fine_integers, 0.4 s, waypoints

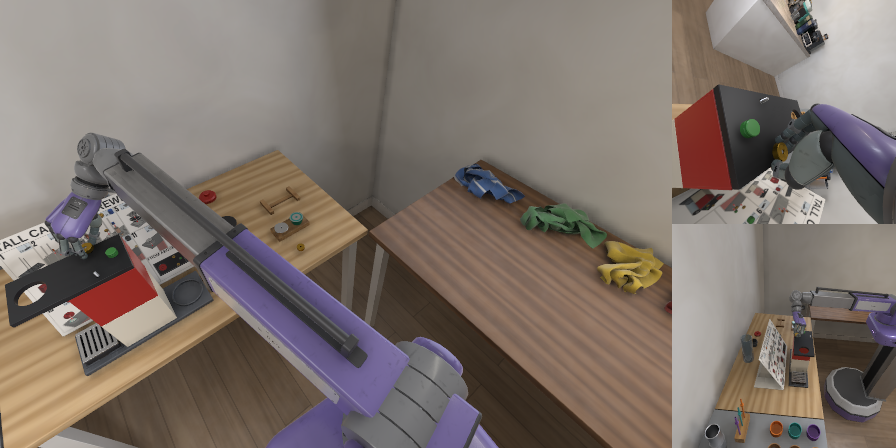R 709 362 304, 21 28 -94, -66 75 8, 21, tips 13 30 122, 24 67 123, 6 65 124, -9 31 76, -18 32 67. Base. Camera 22 130 894, 55 -36 -75, -55 -84 0
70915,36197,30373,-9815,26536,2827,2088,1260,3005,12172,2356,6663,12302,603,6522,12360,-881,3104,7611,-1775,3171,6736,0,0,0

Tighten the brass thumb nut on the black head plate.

70684,36283,30372,1527,27811,894,511,1711,4116,11867,2245,6158,12193,553,5725,12045,-870,2949,7015,-1594,3069,6091,1,-8,0
